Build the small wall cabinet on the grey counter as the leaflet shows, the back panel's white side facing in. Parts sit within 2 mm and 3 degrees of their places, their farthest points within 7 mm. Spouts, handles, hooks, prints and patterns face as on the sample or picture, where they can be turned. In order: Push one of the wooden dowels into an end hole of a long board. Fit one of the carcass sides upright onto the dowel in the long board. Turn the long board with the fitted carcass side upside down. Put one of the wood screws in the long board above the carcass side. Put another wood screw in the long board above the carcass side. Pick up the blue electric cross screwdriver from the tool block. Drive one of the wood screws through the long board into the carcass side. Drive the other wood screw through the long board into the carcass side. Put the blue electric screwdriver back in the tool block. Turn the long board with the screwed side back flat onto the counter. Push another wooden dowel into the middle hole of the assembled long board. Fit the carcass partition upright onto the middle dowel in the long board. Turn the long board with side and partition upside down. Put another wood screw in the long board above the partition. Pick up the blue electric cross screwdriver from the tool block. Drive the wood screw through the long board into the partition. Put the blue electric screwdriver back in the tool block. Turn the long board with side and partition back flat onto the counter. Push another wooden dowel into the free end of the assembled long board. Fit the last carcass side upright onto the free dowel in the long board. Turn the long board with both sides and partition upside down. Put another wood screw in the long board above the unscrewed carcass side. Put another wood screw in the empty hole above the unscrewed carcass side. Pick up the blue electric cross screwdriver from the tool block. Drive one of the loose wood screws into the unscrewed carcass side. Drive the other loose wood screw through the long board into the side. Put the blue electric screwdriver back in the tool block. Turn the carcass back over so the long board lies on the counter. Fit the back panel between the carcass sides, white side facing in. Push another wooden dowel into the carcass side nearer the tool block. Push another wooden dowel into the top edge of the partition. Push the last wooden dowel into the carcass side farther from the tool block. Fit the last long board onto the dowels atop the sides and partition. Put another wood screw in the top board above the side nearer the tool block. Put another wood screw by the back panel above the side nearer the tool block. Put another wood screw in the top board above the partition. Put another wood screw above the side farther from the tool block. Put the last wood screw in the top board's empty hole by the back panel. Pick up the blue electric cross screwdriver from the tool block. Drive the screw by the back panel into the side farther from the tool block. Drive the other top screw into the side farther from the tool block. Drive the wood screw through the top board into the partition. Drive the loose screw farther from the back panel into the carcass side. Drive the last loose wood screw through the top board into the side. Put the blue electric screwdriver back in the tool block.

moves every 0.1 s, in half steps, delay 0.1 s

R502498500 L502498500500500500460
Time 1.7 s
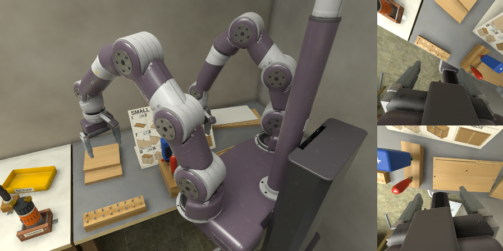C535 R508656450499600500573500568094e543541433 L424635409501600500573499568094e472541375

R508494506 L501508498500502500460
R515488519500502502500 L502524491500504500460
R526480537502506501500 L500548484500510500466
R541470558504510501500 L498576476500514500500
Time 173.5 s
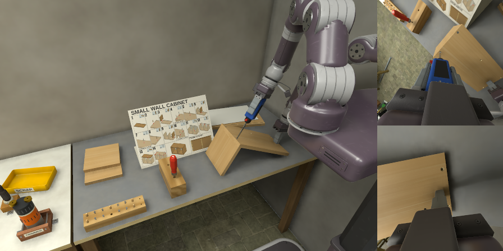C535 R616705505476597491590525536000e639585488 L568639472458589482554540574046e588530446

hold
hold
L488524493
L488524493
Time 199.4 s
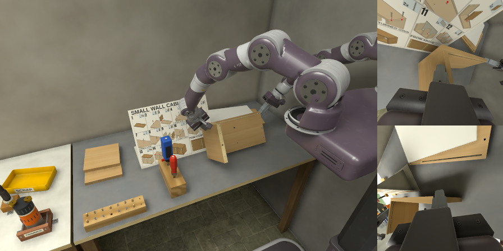C535 R597678538444583497581556516000e646585490 L518670488537580547575444536000e527567432

hold
R494510483499498504500 L516500506503500495500
R495520481501498504500 L515506509505500497500
R499538471501498504500 L517514508507500496500
R501548465503500505500 L517520508508500498500
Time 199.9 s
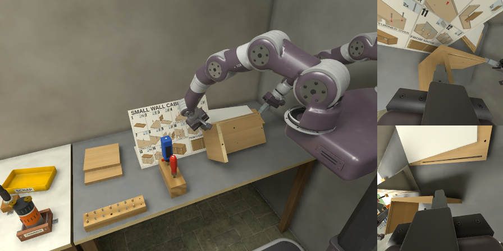C535 R597680537444582498581556517000e647586489 L518671488537580548575444535000e527569432

R502548460505500505500 L517526504510500498500
R503546456505498503500 L520530497510500498500
R503546454504500499500 L521536493507500496500
R503546456507502494500 L519538493507500496500
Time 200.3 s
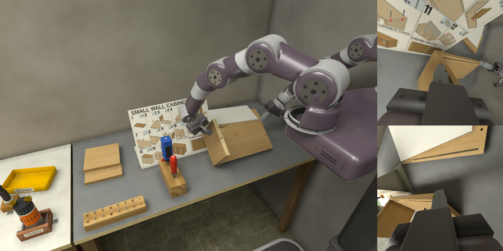C535 R599690532443582503581555520000e648592486 L518676488535578552576444533000e527575430

R504548458508502492500 L519542493508500498500
R504546460509504487500 L517544494508500498500
R505542464509504487500 L516544496507502496500
R505536470508504490500 L514538499
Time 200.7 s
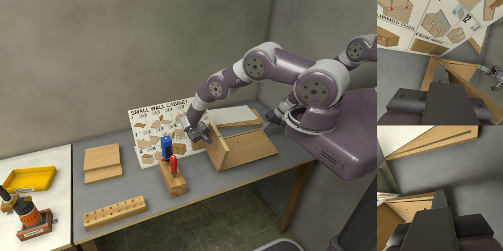C535 R602701526451587511586546521000e646596480 L518686486534576555577443530000e528584428

R502532477502502493500 L514534499
R501528479501502496500 L514530499
R500518484 L514520499
R501510487499500502500 L514512497
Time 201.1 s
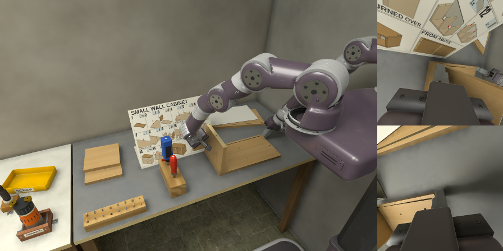C535 R603709522459590517590537520000e644600476 L518694487535575556577443529000e529594426

R504502493 L509504496501500498500
R508496498 L503498495
R515490500 L496492491
R517484504 L491484490
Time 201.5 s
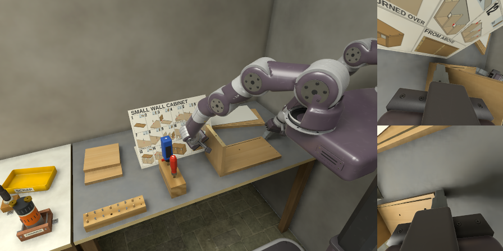C535 R604711522459590516590538520000e644602476 L517695486535575557576442529000e529597425

R517482504 L489482490
R513484503 L492484494
R508490500 L497490497
hold
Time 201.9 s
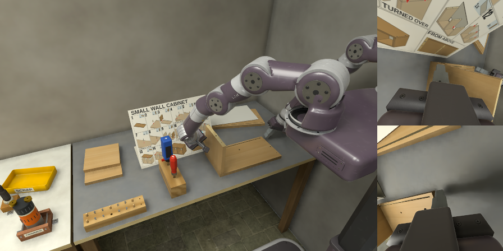C535 R607707523458589516590538520000e646599477 L515692485536574557576441529000e527595425

hold
R503490497 L501488496
R505478497 L498478492
R507460496 L494462485498500500500
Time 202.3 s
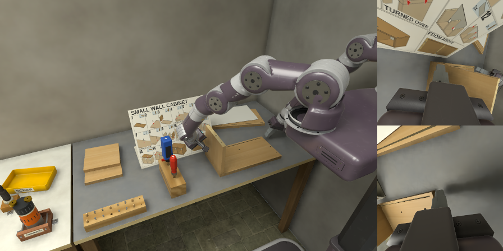C535 R608707523458589516590538520000e647598477 L515691484536574557576441529000e527594425

R511450495 L491454480497500503500
R507464496 L494466485
R503488495
L502496500
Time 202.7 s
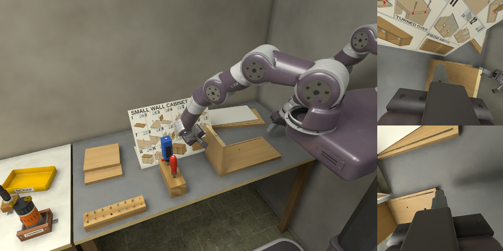C535 R609698522458589516590538520000e647589477 L513684481535575556577443530000e525584424

R502498500
hold
hold
hold
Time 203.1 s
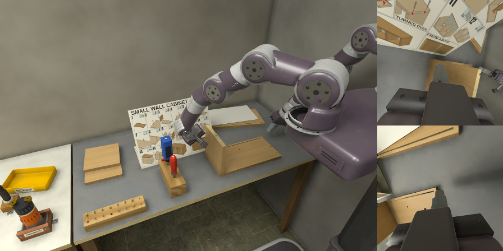C535 R609698522458589516590538520000e647589477 L513684482535576555577443530000e525584424

R504496499
hold
hold
R501498498
